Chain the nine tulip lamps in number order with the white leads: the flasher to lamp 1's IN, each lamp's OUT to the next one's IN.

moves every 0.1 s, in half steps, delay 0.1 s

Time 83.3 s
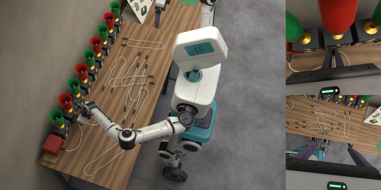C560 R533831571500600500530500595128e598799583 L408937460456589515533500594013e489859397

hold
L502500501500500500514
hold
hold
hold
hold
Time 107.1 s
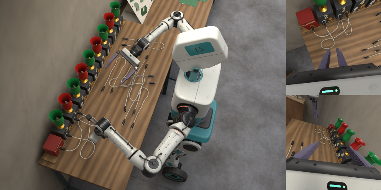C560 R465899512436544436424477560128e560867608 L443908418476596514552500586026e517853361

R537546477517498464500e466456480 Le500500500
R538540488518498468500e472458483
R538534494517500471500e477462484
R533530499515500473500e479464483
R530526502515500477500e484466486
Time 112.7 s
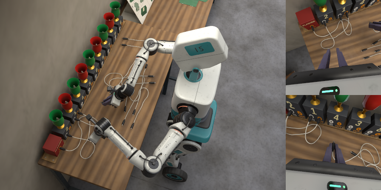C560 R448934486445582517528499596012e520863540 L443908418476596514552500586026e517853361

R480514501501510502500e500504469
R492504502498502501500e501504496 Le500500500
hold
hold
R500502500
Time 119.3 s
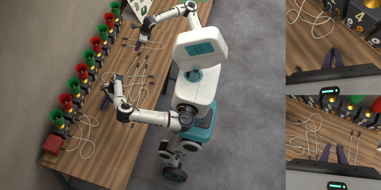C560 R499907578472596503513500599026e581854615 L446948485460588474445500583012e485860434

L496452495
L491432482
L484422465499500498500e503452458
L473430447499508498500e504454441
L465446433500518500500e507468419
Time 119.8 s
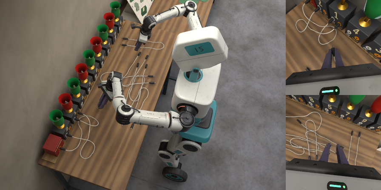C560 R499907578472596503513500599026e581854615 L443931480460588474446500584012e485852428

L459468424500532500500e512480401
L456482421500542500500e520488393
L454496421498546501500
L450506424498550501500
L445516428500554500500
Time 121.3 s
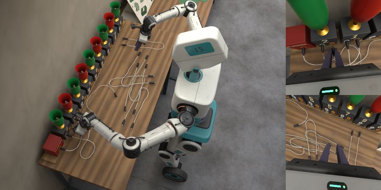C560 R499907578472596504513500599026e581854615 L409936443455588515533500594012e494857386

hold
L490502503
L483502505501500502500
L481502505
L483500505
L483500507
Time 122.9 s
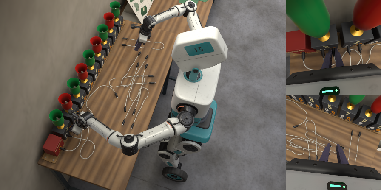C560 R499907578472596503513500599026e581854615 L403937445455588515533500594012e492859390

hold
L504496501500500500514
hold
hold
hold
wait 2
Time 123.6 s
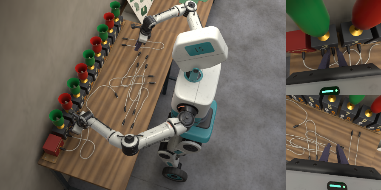C560 R499907578472596503513500599026e581854615 L404936445454588515533500594026e492858390

R496502493500492500500 L507494496
R491504482501476502500 L521476492
R482506464499458504500 L538458488502500499500e523474463
R474508443499444504500 L557442480e534468449
R468512430500434506500 L570438475499502498500e542472443
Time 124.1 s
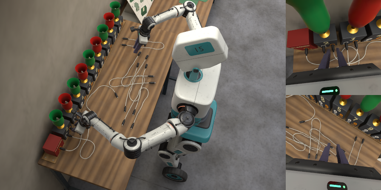C560 R496909572470595496489500599026e580855615 L410929443454587516533500594026e495855385

R464516423498432507500 L576440473498506494500
R461518419495432505500 L579444472497508490500
R461520417495432505500 L583448471494512487500
R461522417495432505500 L589456469493516483500
R461524417495432505500 L591460469490520480500
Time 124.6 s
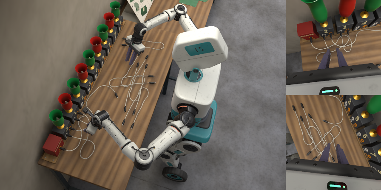C560 R486913550475593475430501572026e566858610 L432913435461591517540500592026e508851370

R461528417495432505500e428518457 L578470473490520480500e526490481
R461530417493432504500e424522448 L555482481491516484500
R461532419493432504500e423526438 L530492490495510489500
R462536421493432504500e419526423 L511498495
R462540423494432502500 L501500498499500496500
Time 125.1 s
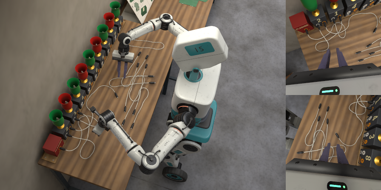C560 R474923525498590457400501507026e540866592 L447907429476596515552500585026e514849364

R463544427494432502500 L500502500
R472546441494442502500
R481544462496458501500
R488532480499476502500
R494518493501490502500
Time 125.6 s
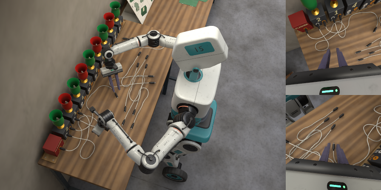C560 R468934511519588457408501461026e526872568 L447908429477596515552500585026e514849365

R498506501
hold
hold
hold
hold
R500530500498498501500
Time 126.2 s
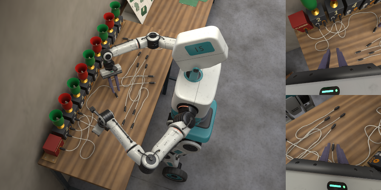C560 R467935510519589458409500459026e525872565 L447907429477596515552500585026e514849365

R499556498498494501500
R499556498
R499540498500498500500
R500524500
R500512500500500500474
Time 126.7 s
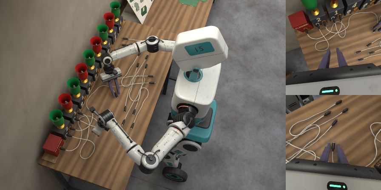C560 R467946510520588457410500457026e525878562 L447907429477596515552500585026e514849365

hold
hold
hold
hold
hold
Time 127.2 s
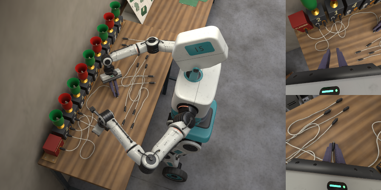C560 R467948510520588457410500457013e525879561 L447907429477596515552500585026e514849365

R500496500
R503476497500508500500e505484526
R503454497500518500500
R499444498500538500500
R491444496500560500500
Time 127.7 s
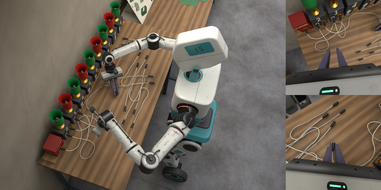C560 R468941510515588456406500467013e526876567 L447907429477596515552500585026e514849365

R482454497498570501500
R478466496498570499500e523476548
R474476497499570498500
R470484498499570498500
R468490498498570501500
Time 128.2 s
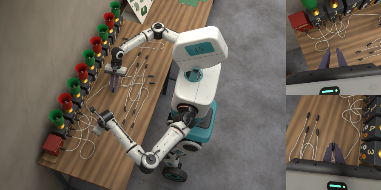C560 R461930509482588456407500538013e533869583 L447907429477596515552500585026e514849365

R467494501500570500500
R465496501500572500500e491466490
R463498500500572500500
R461500502500572500500
R461506502500572500500
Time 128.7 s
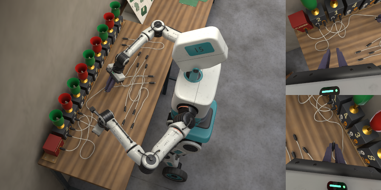C560 R452929509460588475446500584013e532863581 L447907429477596515552500585026e514849365

R457508503500570500500
R456512506500570500500
R452514507498572501500e467502416
R450518507498568501500e471508408
R453520509501552502500e477514415
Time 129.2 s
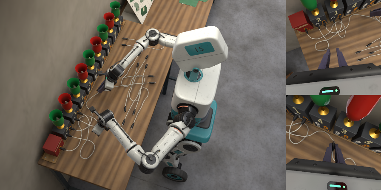C560 R440932510454588505511500599013e523862563 L447907430477596515552500585026e514849365

R461522509501536502500
R477512506500518500500
R491506505
hold
hold
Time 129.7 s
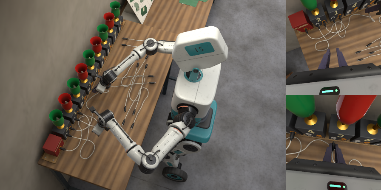C560 R432936512456588516533500594013e520865548 L447907430477596515552500585026e514849365

hold
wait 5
R492502500
R485502500
R484502502
R483500505
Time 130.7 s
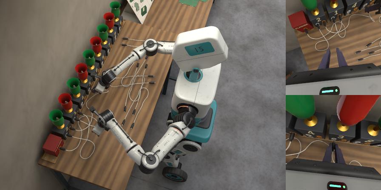C560 R431936512456588516533500594013e520866546 L447907429477596515552500585026e514849365

R481500505
R481500505
R479498508
R475498509
R475498509
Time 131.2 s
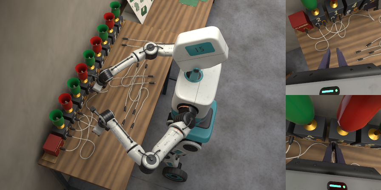C560 R427936513458589515533499594013e520867539 L447907429476596515552500585026e514849365

R481498507
R495498504
R506500498500500506500
R508500498
hold
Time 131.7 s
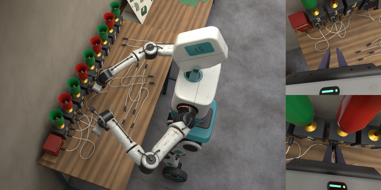C560 R427937513456588516533500594013e520867542 L447908429477596515552500585026e514849365

hold
R506498498499500498514
hold
hold
hold
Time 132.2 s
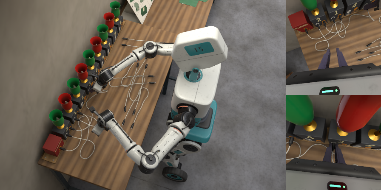C560 R427937513455588515533501594021e520867544 L447908429477596515552500585026e514849365

R506496498
R516486491500494500500
R531470483500484500500
R552460469500468500500e509464564 Le500498500
R568458454499450498500e514462573
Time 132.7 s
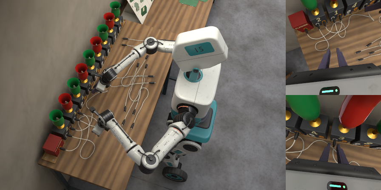C560 R434930509453588509520501598027e521862553 L447908429477596515552500585026e514849365

R578464443499438498500e517470568
R580472437499434498500
R580482430499432498500
R580488428500430500500
R581494426499432498500
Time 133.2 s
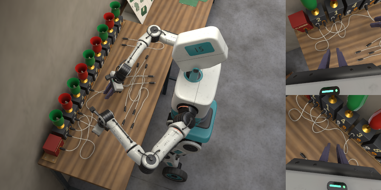C560 R454924493456588483465500594027e525858566 L447907429477596515552500585026e514849365

R581498424499434498500e502508506
R579504424499436498500e499506498
R579508424499438498500
R577514427500444500500
R576518427500452500500
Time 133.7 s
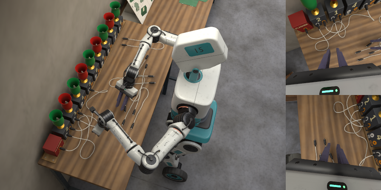C560 R476924472474588461417500556027e525860568 L447907429477596515552500585026e514850365

R570526431500468500500
R566534436499484498500e488512462
R549538451
R529536471
R513524488
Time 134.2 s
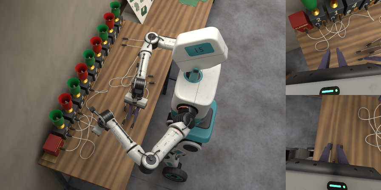C560 R493933456483588456407500537027e522865559 L447907429477596515552500585026e514849365

R503510497
hold
hold
hold
R500530500501498502500
R502558499
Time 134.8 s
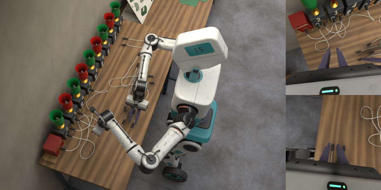C560 R494937455483588456407500537027e522868557 L447907429477596515552500585026e514850365

R502556499
R500540500
R500524500
R500512500500500500473
hold
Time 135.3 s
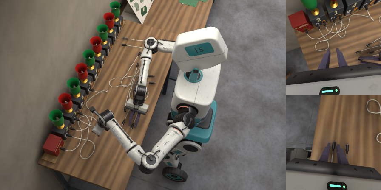C560 R495947455483588456407500537027e522874556 L447907429477596515552500585026e514850365

hold
hold
hold
hold
R498496501
R499478502
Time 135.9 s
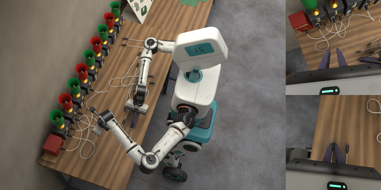C560 R495947455483588456407500537013e522874556 L447907429477596515552500585026e514850365

R496454507
R485436523e502458524
R473426537
R462434552500506500500
R453448565500514500500
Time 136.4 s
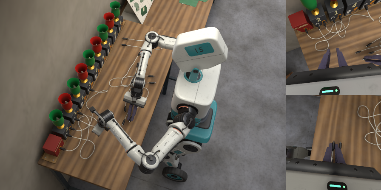C560 R490932461482588456407500537013e523866561 L447907429477596515552500585026e514850365

R446464575500528500500
R443476580500544500500
R439486581500552500500e515478533
R438492583500558500500e513476523
R436500584500562500500
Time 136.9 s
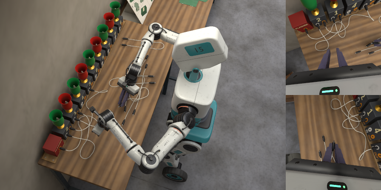C560 R474924483468588465427500569013e527860573 L447907430477596515552500585026e514849365

R435506582502564499500
R433510583502566501500
R434514578501566502500
R434520576500566500500
R431524575500564500500e482506465
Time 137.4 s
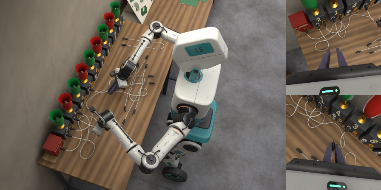C560 R454928508454588494488500599013e528859573 L447907429477596515552500585026e514850365

R429528567501562502500e480510456
R431530558501556502500e480520451
R443530543501540502500e483520455
R456524529501524502500
R475514513
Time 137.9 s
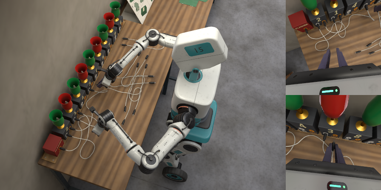C560 R438935522455588515531500595013e523863563 L447907429477596515552500585026e514849365

R490506503500502500500
hold
hold
hold
R490504501499500498500
R482506501498500494500
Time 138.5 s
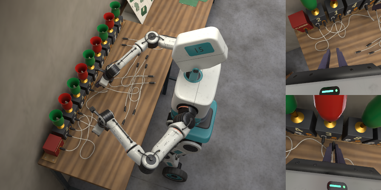C560 R436936523456588516533500594013e522865559 L447907429477596515552500585026e514849365

R482504501
R483498505
R483498507
R481498505
R475498509
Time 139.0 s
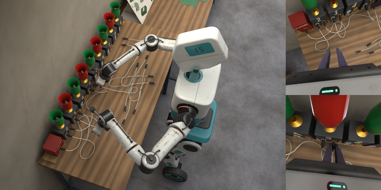C560 R432937523459590515534500594013e521866555 L447907430477596515552500585026e514849365

R472498510
hold
hold
R490500503
R502500499
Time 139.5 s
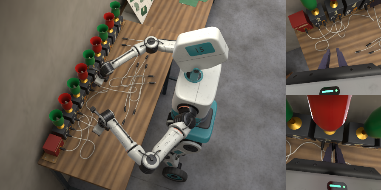C560 R431937524460590515534499594013e521867553 L447907429476596515552500585026e514849365

R504500499
hold
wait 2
R501500498500500500514
hold
hold
